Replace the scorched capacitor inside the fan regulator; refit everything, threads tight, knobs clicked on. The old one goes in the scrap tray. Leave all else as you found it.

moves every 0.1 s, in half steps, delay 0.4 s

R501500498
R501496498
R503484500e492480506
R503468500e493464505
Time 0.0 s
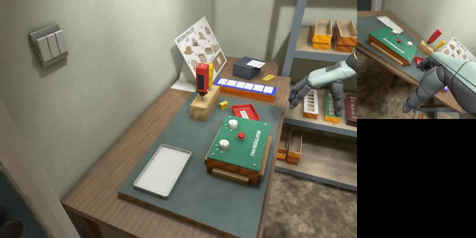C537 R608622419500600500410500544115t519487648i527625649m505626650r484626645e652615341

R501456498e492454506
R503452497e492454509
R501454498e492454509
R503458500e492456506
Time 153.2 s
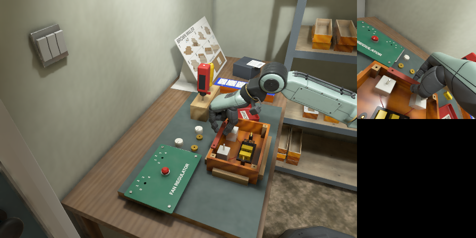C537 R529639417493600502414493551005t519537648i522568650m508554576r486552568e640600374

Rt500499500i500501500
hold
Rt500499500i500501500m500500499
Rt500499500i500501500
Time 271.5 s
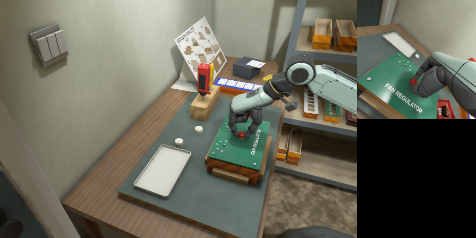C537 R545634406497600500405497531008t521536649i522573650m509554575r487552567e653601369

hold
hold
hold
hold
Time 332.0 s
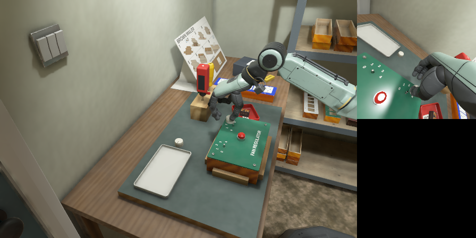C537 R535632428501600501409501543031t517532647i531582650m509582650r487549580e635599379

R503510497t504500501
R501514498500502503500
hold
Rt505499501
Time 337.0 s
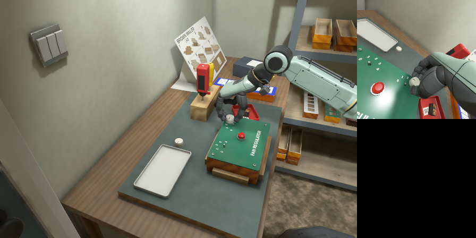C537 R541635431500600500411500546027t519533649i531578650m509579650r487549580e640600377

Rt502520494i499492497m499492497
R500492500i498491498m500491497r500500497
R500482500t501517495i498490498r500500497
R500478500r500500497
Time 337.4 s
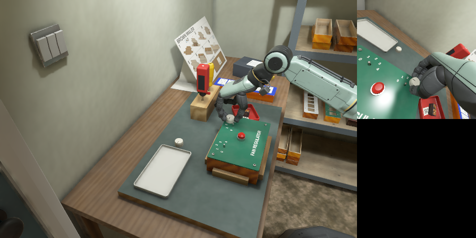C537 R541635431500600500411500546024t519534649i531577650m508578649r487549578e640600377

R500480497r500500497
R504488485500498500500r500501497
R508498472500496500500
R510502467501494498500r500501497
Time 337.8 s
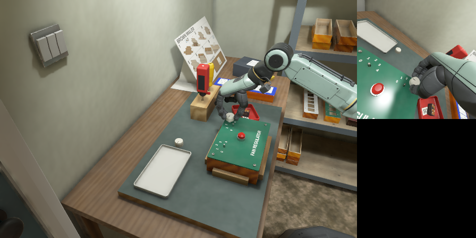C537 R541633431500600500411500546023t520535648i531577650m508578649r487549574e639600377

R509500468500494500500
R506502481
Rr500502498
hold
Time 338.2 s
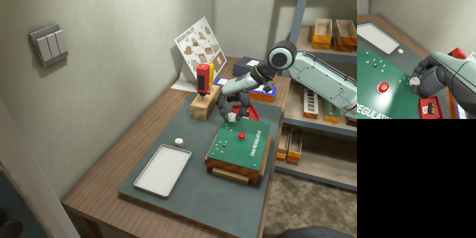C537 R542631427500600500410500544023t520535648i531577650m508578649r487550571e641600376

hold
hold
R498506499
R497512497
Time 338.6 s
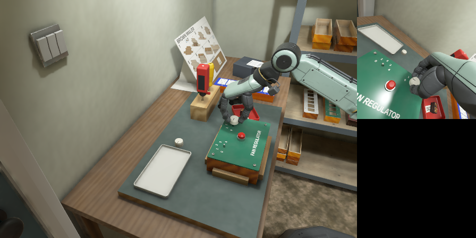C537 R543631423500600500409500542023t520535648i531576650m508578649r487551568e643600374

R498516499
R500516500
hold
hold
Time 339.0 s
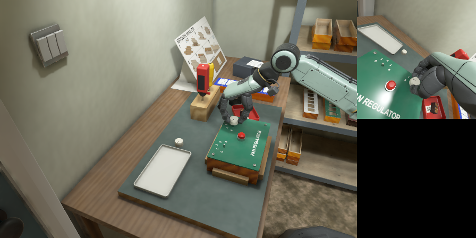C537 R542632423500600500409500542023t520535648i531576650m508578649r487552567e643600374

hold
R497506500
R496502502501500498500
R496502499
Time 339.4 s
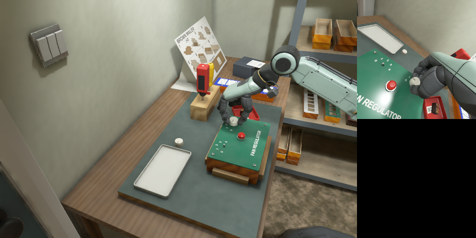C537 R542633423500600500409500542023t519535648i531576650m508577649r487552567e643600374

R497502497
R501502496
R502502494
R504502495
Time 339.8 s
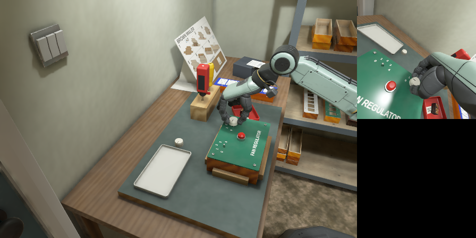C537 R542633423500600500409500543023t519534648i531575650m508577649r487552567e643600375

R507502498
R506500502t501519495m500493498
R506502502
R505502504
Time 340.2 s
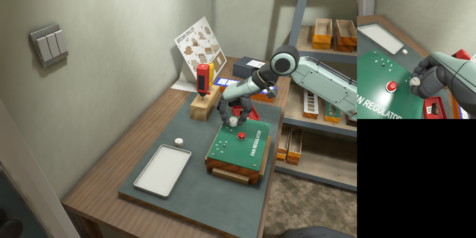C537 R542633422500600500409500543023t519534648i531576650m508577649r487552567e643600374

R503502505
R500502506
R499502507
R498502506
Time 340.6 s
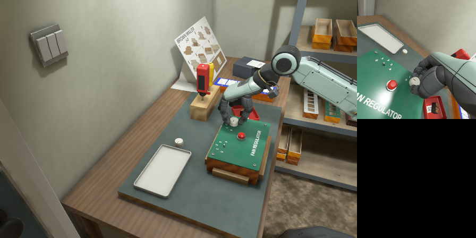C537 R543633423500600500409500542023t519535648i531576650m508578650r487552567e644601374

R496502505
R495502503
R494502500
R498504499
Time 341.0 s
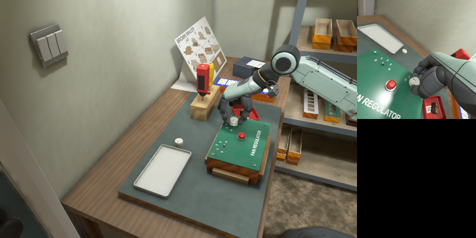C537 R542633423500600500409500542023t519535648i531576650m508578650r487552567e643600374

R501506498
R500510500
R502512501
R502506501
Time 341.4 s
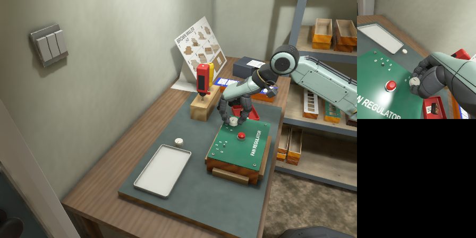C537 R542633423500600500409500542023t519535648i531576650m508578650r487552567e643600375

R502502501
hold
hold
Rt501513497i499493498m499494498
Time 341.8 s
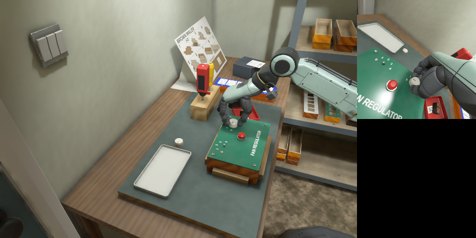C537 R542635423500600500409500542023t519535648i531576650m508578650r487552567e644601374

Rt500505499i500498499m500498499
Rt500499500i500501500m500501500
hold
Rt500499500i500501500m500501500
hold
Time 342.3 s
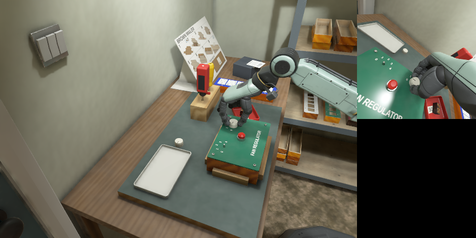C537 R542635423500600500409500542023t519534648i531576650m508578650r487552567e644600374

Rt500497500i500503500m500503500
Rt500495500i499507500m500505500r500498504
Rm500504500r500497507
Rt500498500i500503500r500497508
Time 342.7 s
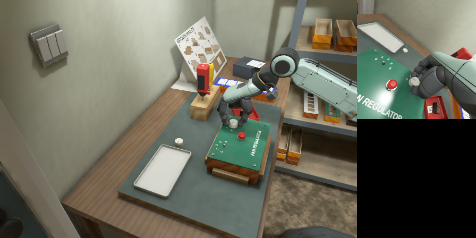C537 R542635423500600500409500542027t519533649i531578650m508579650r487552567e644600374

R500498500t501500500r500499507
R500490500i500499500r500500505
R501480498r500500504
R500476500
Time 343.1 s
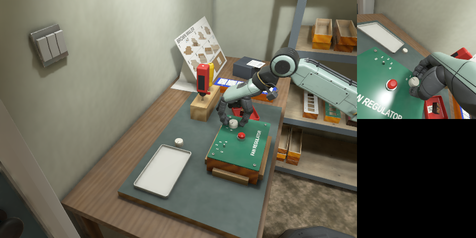C537 R542635423500600500409500543037t519528649i530585650m508584650r487549572e644600374

R496478502
R476486513
R458498525
R465510520
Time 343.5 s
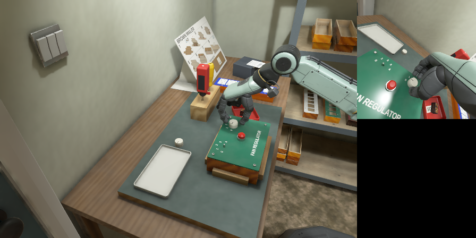C537 R542632423500600500409500543037t520528649i531584650m508584650r487549579e644600374

R482518509
R495518503
R503522500
R503528500
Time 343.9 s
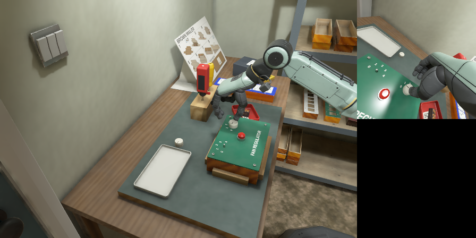C537 R536630426500600500409500542036t520529649i530584650m508584650r487548580e638600377

R500534500
R499534502
R503534500
Rt499503501
